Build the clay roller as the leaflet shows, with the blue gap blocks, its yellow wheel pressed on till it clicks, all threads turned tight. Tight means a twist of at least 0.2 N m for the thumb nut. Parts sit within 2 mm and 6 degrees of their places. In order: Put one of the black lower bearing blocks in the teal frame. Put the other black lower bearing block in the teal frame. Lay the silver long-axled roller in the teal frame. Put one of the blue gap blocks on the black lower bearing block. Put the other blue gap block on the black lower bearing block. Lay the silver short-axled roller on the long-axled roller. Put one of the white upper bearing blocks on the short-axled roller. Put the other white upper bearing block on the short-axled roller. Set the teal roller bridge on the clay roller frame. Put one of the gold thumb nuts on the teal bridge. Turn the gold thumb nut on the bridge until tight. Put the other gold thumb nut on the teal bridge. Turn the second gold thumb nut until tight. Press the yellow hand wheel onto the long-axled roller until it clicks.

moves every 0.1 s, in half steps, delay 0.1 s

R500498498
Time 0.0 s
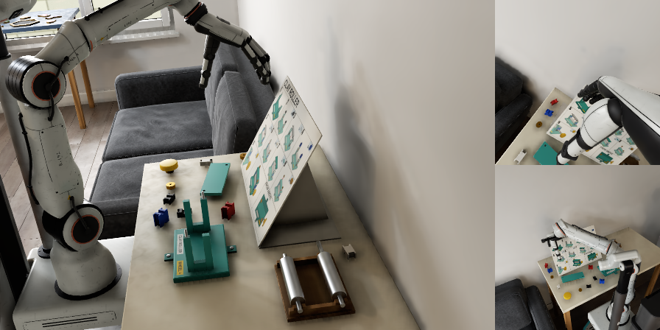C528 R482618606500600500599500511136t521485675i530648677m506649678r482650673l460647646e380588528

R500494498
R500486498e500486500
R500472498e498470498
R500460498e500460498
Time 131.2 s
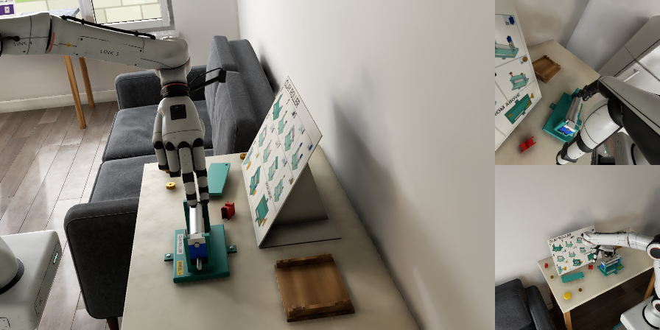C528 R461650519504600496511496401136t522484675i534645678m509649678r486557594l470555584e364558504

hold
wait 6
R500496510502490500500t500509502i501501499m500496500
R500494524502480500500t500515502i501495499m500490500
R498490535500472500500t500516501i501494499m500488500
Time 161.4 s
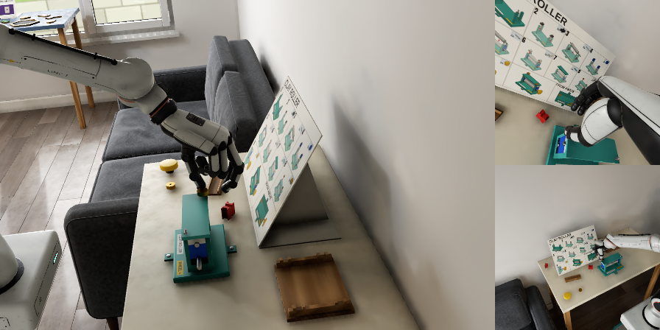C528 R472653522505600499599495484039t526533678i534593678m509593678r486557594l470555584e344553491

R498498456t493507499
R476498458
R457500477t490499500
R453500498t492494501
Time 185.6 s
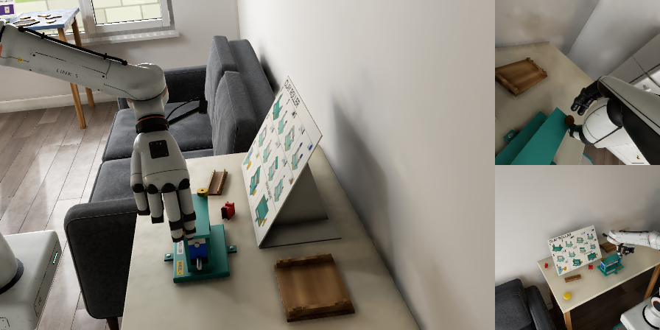C528 R456653480501600495524494403033t521539677i534593678m509593678r486557594l470555585e349554491

R498504502t499501500
hold
R498500498t498501500
hold
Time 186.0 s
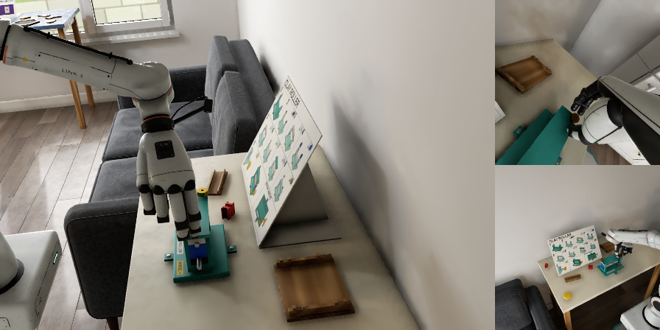C528 R457654482500600499524499403033t522539677i534593678m509593678r486557594l470555585e350554491

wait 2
Rt500506500i500494500m500495500
hold
Rt500506500i500494500m500495500
Rt500505500i500494500m500495500
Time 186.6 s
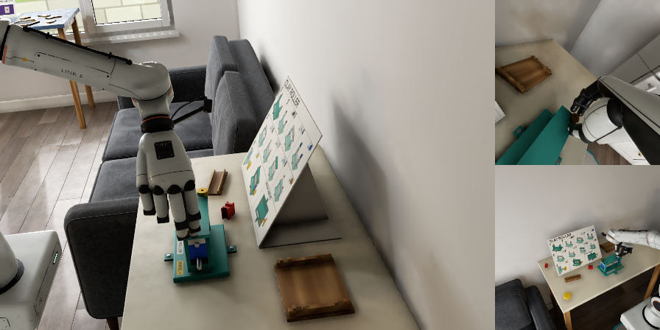C528 R457654482500600499524499403024t522544677i534588678m509590678r486557594l470555585e350554491

Rt500505500i500494500m500495500
Rt500500499i500498499m500499500
Rt501513496i498494498m500495498r500500498l500500498
Rt502526491i497488496m499489495r500500496l501500496
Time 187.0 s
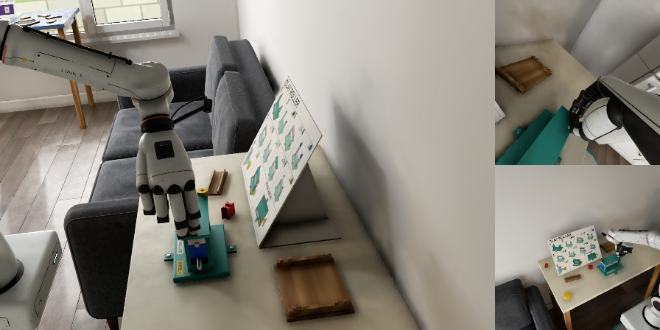C528 R457654481500600499524499403018t522546677i534584678m509586678r486557594l470555585e350554491

Rt504536486i497483493m499485492r500500496
Rt504534487m499485493r500500496l501501496
R500500498500510500500t504534487i497483494m499485493r500500496l501501496
R500500498500526500500r500501496
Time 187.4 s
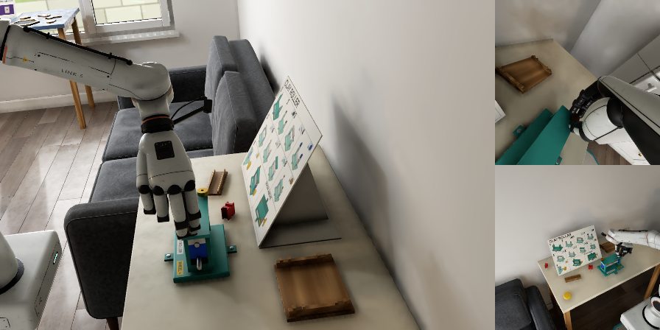C528 R457654482500600499524499403013t521549676i534582677m509585677r486557589l470556580e350554491

R500500498500536502500t505534487r500501496l500501497
R498502498500538502500i496485494r500501496l500501497
R498504498500538500500
R498504498500538500500t507534487m500484493r500501497l500501497
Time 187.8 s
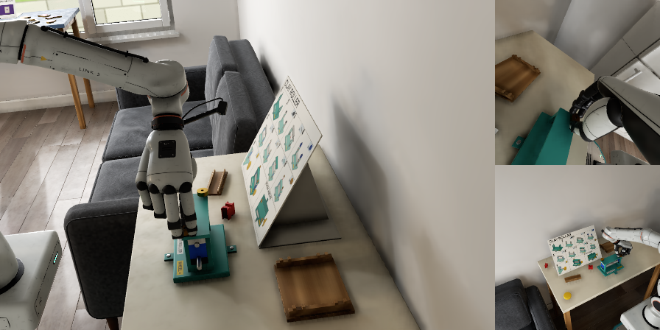C528 R458654482500600499498499400013t519549676i534581678m508585677r486558583l470558575e357555493

R498502498500538502500
R496502499500540502500t509534487r499502498l500501498
R496504499500540502500
R496504501500540502500
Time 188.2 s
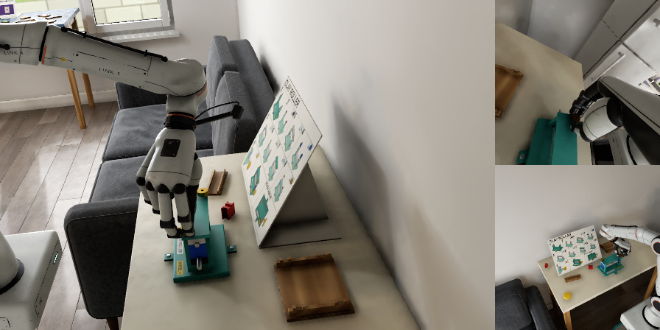C528 R458654481500600499470499405014t517549676i534581678m509586678r486559581l469559573e366557495

R496502501500540502500t511534487m499482492r500502498l500501499
R496502501500540502500
R494502501502534502500
R492502503502524502500t507532487m498479491
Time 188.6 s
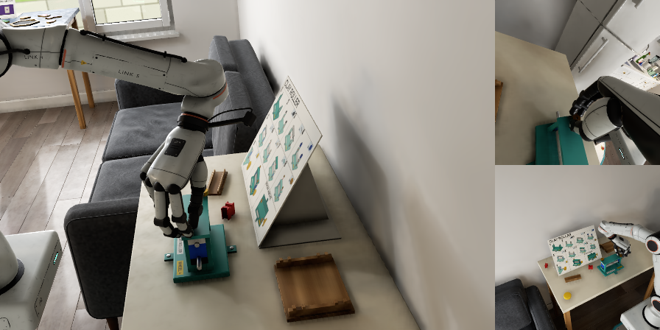C528 R459654481499600499444499417012t521550676i533580677m510588678r486561579l469560572e375561495

R492502503500516500500
R492502503500514500500
R492502503502514502500
R493502505502516502500
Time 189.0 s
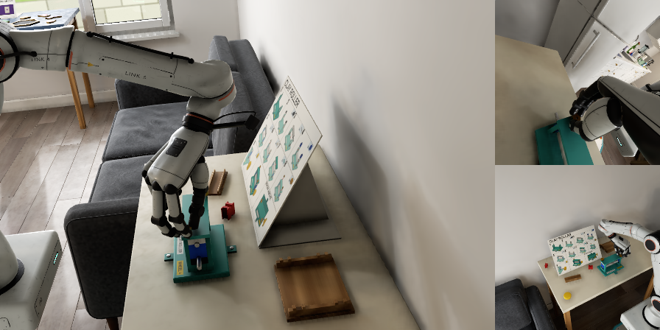C528 R459654481500600499435499424012t521550676i533579677m510588678r486561579l469560572e378562495

R493502505500516500500
R493502505500514500500
R498498500500496500500t509532487i497488495m498478490
hold
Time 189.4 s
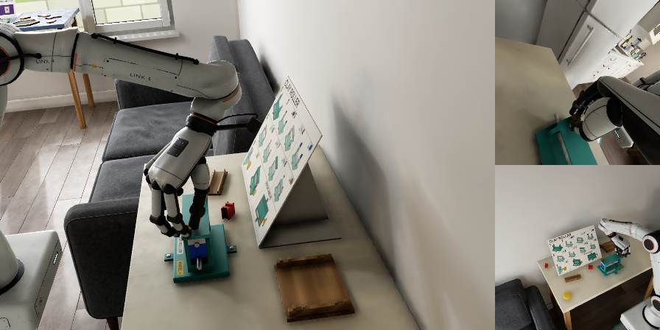C528 R459654480499600499430499429012t520550676i533579677m510588678r486561579l469560572e380563495

hold
hold
hold
R498498500500500500500
hold
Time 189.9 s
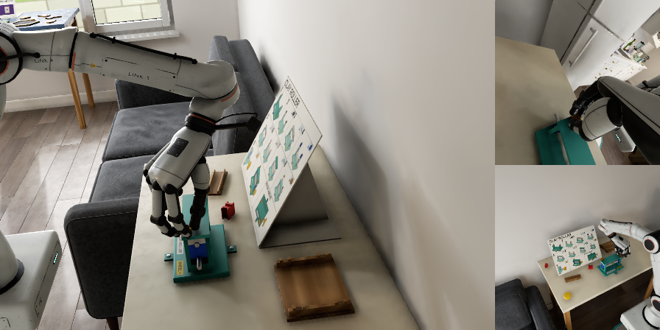C528 R459654480499600498432498426011t523551676i533579677m509588678r486561579l469560572e379563495

Rt505531488i498489496
hold
R498498498500500500500
hold
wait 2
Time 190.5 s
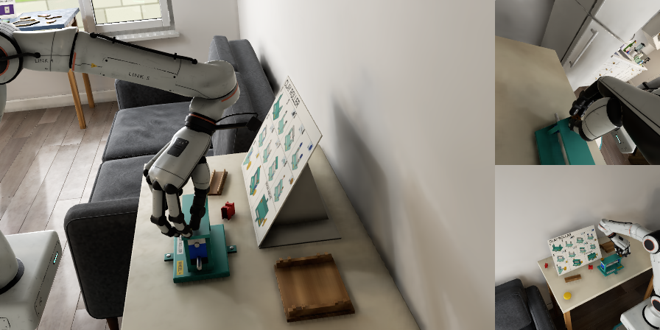C528 R459654480499600498433498426012t523550676i533579677m509588678r486561579l469560572e379563495

Rt503522492i498493497m499484493
Rt501506498i500498499m500495498
Rt500499500i500501500m500501500
Rt500499500i500501500m500501500
Rt500499500i500502500m500502500
Rt501499500i500502500m500502500
Rt500494500i500509500m500506500r500499502l500499502
Rt500486500i501515500m500510500r501498506l500499504
Rt499479500i500520501m500514500r500498505l501497508
